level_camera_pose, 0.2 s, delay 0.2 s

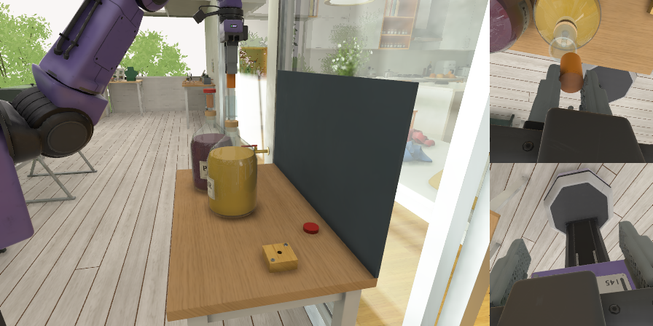R -252 39 112, 0 100 0, -60 0 -80, 94. L -39 21 843, 0 100 -1, 21 -1 -98, 24. Base. Camera 474, 0 34 94, 100 0 0
R437510278500600500440500420094 L490505461500600499521499402024 B500500500

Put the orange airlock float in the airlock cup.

L490505464500600500521500402000
